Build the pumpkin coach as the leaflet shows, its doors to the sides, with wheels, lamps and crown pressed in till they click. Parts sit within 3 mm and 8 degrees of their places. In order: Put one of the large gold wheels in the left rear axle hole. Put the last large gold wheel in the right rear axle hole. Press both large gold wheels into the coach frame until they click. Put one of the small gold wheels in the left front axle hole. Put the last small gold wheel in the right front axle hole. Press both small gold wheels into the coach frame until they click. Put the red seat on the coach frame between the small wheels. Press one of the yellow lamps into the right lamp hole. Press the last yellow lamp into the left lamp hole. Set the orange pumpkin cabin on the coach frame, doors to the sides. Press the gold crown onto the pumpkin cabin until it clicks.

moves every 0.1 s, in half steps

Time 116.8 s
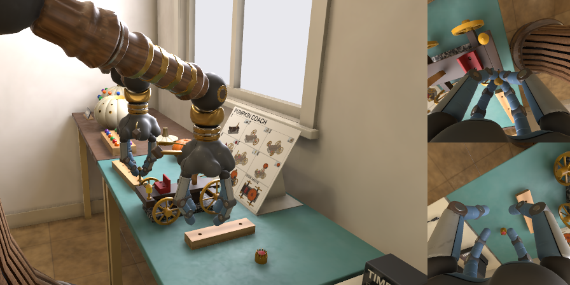C516 R499600440500600500569500572065t500458679i543500679m500543679r457500679e432488371 L447602510500600500441500419012t500515678i516500679m500484679r485500679e412539609

L498508502
L498512502
L498514502
L498514502
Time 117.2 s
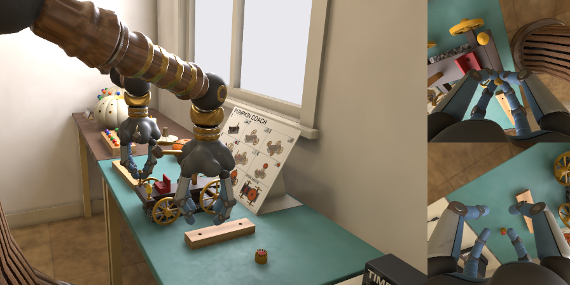C516 R499599440500600500569500572065t500458679i543500679m500543679r457500679e432488371 L447605510500600500441500419012t500515678i516500679m500484679r485500679e412541609

L498512502
hold
hold
hold
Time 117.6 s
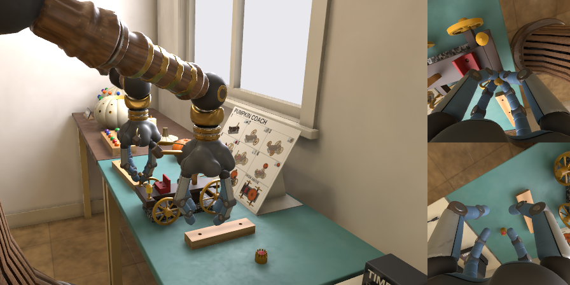C516 R499599440500600500569500572065t500458679i543500679m500543679r457500679e432488371 L447607510500600500441500419012t500515678i516500679m500484679r485500679e411541609

L496502503t500477485i464498473m499534475r536500474
L496506503t500469476i454499459m499545461r546500460
L496510501t500468476i453499458m499545460r547500459
L496516503t500468476i453499458m500546460r548500458
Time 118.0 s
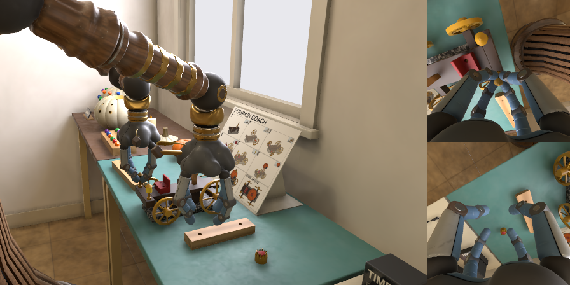C516 R499599440500600500569500572065t500458679i543500679m500543679r457500679e432488371 L447607510501600500441500419010t500515678i515500678m500485678r485500679e411542609

L498522502t500467474i451499454m500548456r550500454e500502498
L498528502t500465472i451500454m500549455r550500453
L498528502i450500454r551500453
L498526502
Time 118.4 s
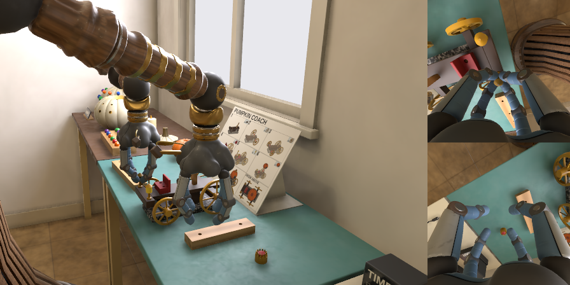C516 R499599440500600500569500572065t500458679i543500679m500543679r457500679e433488371 L447608510501600499441500419010t500514677i515500678m500485678r485500678e411542609

L498516502
L498508502
L496500503
L496496503
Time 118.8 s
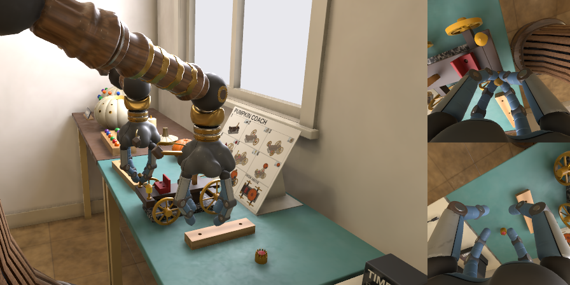C516 R499600440500600500569500572065t500458679i543500679m500543679r457500679e433488371 L447608510500600500441500419010t500514677i515500678m500485678r485500678e411542609

hold
L498496502
hold
hold
Lt500473480i459500467m500540468r541500467
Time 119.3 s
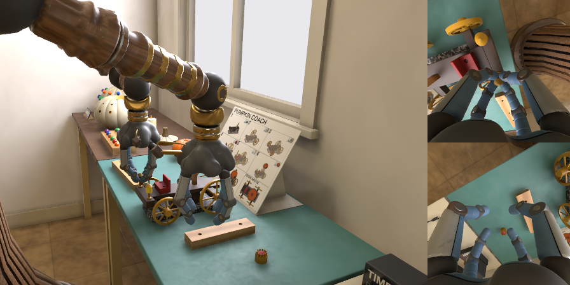C516 R499599440500600500569500572065t500458679i543500679m500543679r457500679e432488371 L447608510501600500441500419010t500514677i515500678m500485678r485500679e411542609

L498498502t500490494i484500491m500515491r516500491
Lt500501500i500499500m500499500r500499500
Li501500500r499500500
Lt500501499i501500499m500498499r499500499
L498496502t500501499i501500499m500498499r499500499
